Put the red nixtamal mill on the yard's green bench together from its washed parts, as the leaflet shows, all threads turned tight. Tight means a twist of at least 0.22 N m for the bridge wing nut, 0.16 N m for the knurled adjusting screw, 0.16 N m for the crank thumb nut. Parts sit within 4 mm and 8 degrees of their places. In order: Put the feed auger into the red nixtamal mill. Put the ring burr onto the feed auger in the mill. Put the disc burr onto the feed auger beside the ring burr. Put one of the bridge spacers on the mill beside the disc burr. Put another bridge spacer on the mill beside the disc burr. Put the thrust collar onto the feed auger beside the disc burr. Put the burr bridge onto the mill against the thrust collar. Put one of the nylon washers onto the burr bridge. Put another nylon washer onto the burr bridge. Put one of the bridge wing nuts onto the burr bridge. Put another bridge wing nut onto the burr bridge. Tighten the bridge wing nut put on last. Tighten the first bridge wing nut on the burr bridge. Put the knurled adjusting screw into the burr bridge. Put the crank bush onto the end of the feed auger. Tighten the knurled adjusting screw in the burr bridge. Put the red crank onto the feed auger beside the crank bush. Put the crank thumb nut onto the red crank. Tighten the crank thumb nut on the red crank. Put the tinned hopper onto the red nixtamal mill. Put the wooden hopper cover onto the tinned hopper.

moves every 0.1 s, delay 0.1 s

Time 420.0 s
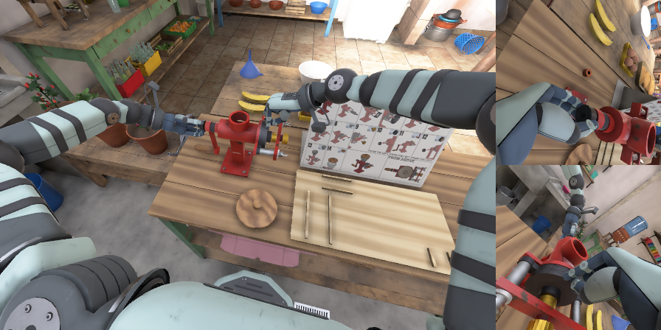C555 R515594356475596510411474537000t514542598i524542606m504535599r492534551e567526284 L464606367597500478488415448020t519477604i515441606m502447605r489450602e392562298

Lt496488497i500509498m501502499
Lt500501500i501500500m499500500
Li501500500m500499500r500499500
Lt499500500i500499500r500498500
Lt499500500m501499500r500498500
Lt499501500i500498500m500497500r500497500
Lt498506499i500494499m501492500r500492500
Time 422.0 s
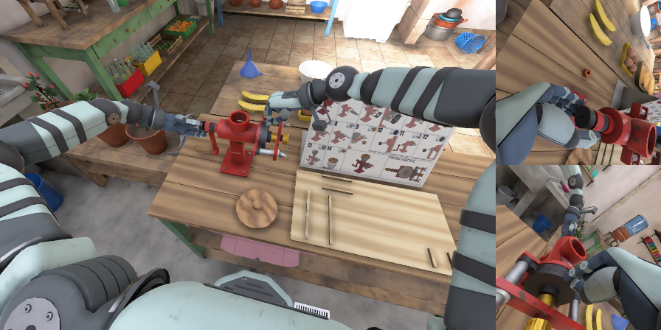C555 R515590356476597509411474538000t514542598i523542606m504535599r492534551e567524282 L464607367597500477488415448044t513489605i517432605m503432605r489432602e392562297

R500469497i501501500
R501480497
R501493498
Rm499507505
hold
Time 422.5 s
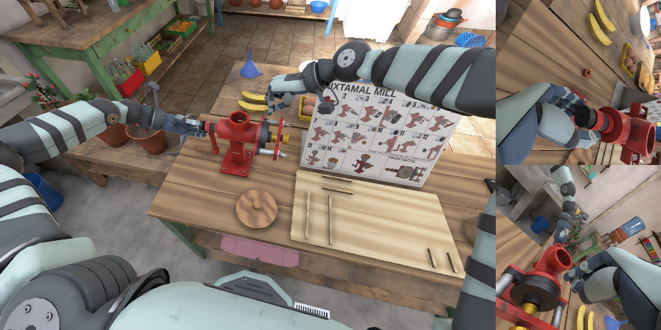C555 R515582355476597510411474538000t514542598i523542605m504535599r492534551e567521280 L464606367597500478488415448044t513489605i517432605m503432605r489432602e392562297

hold
hold
Rt494496501
R501500497
hold
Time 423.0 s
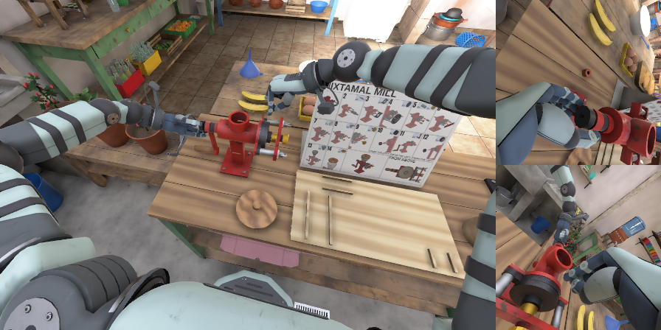C555 R515582355476597510411474538000t513542598i523542605m504534599r492534551e567521279 L464607367597500477488415448044t513489605i517432605m503432605r489432602e392562297

hold
R501499499
hold
Rt494497500i502502500m499507504
Rt494489503i503514503m500511504r500499503
Rt492470505i503527503m499526508r500498519
Rt493457504i501538500m496545508r498516543
Rt496455500i496534497m499546503r497544547
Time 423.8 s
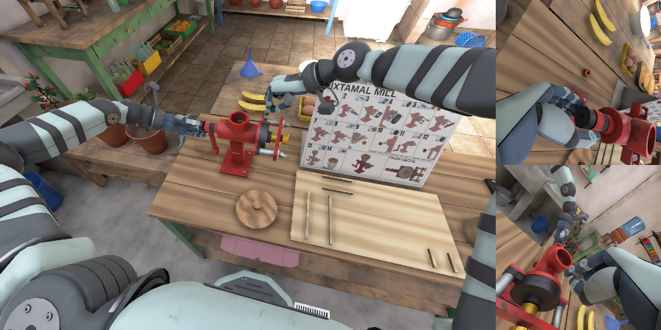C555 R515582355476597510411474538002t512534600i526554608m504543602r492532557e567521279 L464607367597500477488415448044t513489605i517432605m503432605r489432602e392562297

Rt502473498r498553529
Rt502485498i497512497m501514498
Rt501495500i497506498
Rt502498501i497503499r500509498
hold
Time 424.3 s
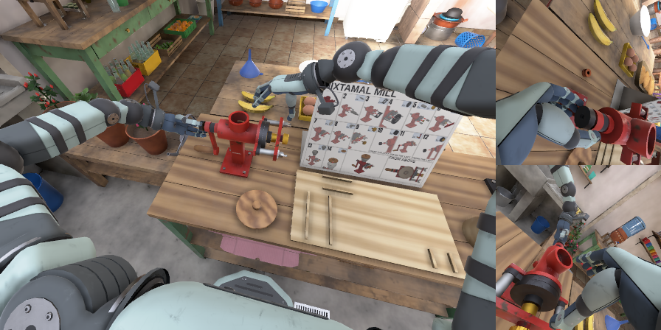C555 R515582355476597510411474538080t509489602i521588605m503589605r489585603e567521279 L464607367597500477488415448044t513489605i517432605m503432605r489432602e392562297

Rt502500501
hold
Rt501501500i499500500m501500500
R509496497498501504500t501501500 L496499500
R527488495494502511500 L486499502
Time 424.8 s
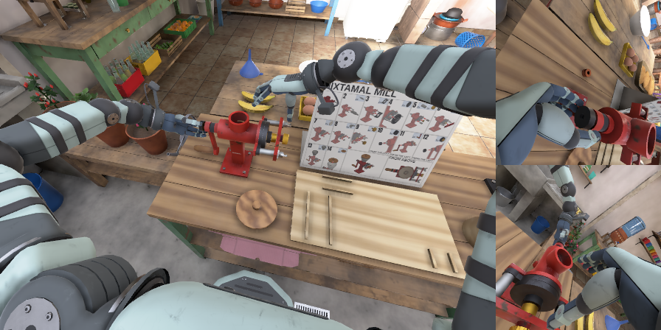C555 R515582355476597509411474538080t511489603i519589604m503590605r489590602e569522279 L464607367597500477488415448044t513489605i517432605m503432605r489432602e392562297

R542482492491503517500t501500500 L480499503
R550479491489504520500 L480498503
R552478491489504521500 L485498502
R551479491488504521500
R551480490488505521500 L498499499
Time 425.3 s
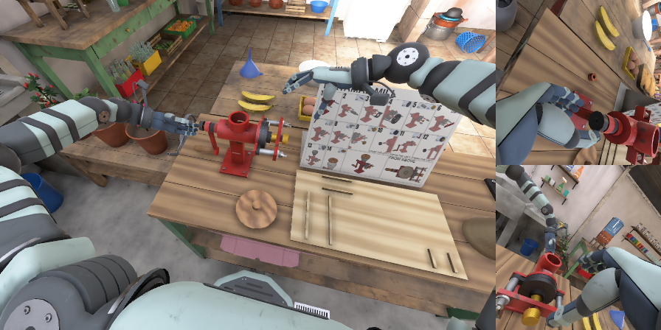C555 R534572352449586497424456548080t512490603i518589604m503590605r489590602e589531276 L455607369597500478488415448044t513489605i517432605m503432605r489432602e391562296

R552481489488505521500
R552484488489506521500
R553487486489508520500
R552490484489509518500
R551493482488510517500
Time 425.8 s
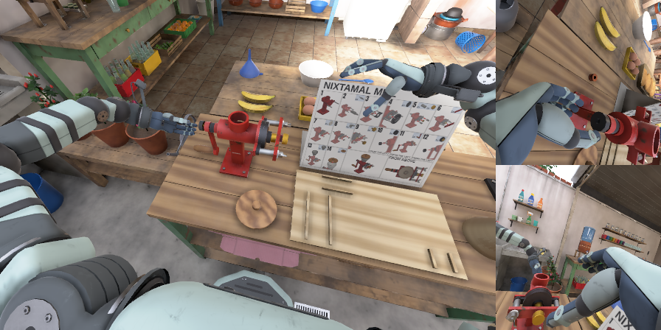C555 R565561345417555489454444569080t512490603i518589604m503590605r489590602e612552265 L454607369597500477488415448044t513489605i517432605m503432605r489432602e391562296

R551497481489511517500
R551500479489512515500
R550503478489513513500
R549507476489514512500
R548510475489514511500
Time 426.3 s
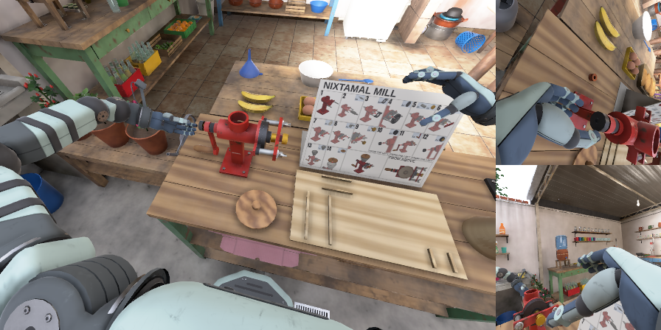C555 R593560335404528501487452587080t512490603i518589604m503590605r489590602e623561246 L454606369597500477488415448044t513489605i517432605m503432605r489432602e391562296

R547512474489515510500
R546513474489516508500
R546514473489516507500
R544514474489515507500
R541514477490515507500e500517462
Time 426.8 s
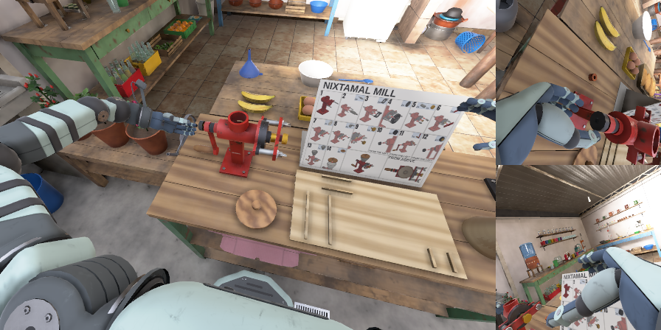C555 R619567323404514525521472594080t512490603i518589604m503590605r489590602e626565223 L454606369597500477488415448044t513489605i517432605m503432605r489432602e391562296

R537513479491513506500e498525467
R537514477490513506500e497526474
R541516475489515507500
R542519472489517507500
R541520471491518506500
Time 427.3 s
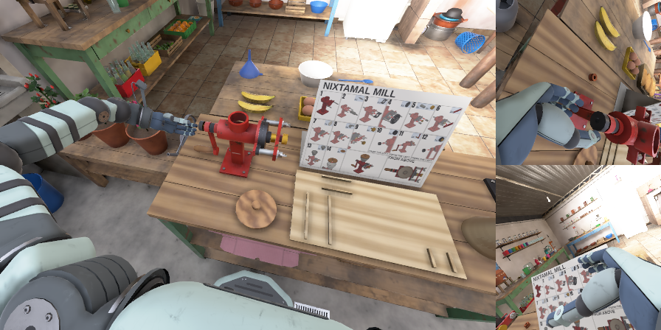C555 R642575311413509549548493587080t512490603i518589604m503590605r489590602e624577209 L454607369597500477488415448044t513489605i517432605m503432605r489432602e391562297

R537524469493520505500
R534527468495521504500
R529531468498522502500
R525534468500523501500
R520537467501525499500
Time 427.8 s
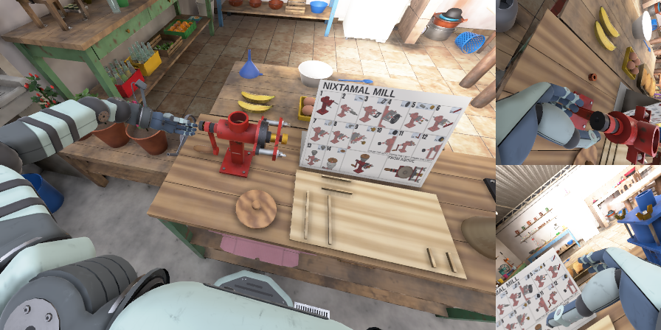C555 R662591295438509578578505562080t512490603i518589604m503590605r489590602e616590195 L454607369597500477488415448044t513489605i517432605m503432605r489432602e391562297

R516538467503525498500
R513540468505525497500
R512541469505526496500
R511542470505526496500
R510541472505525496500e469530496
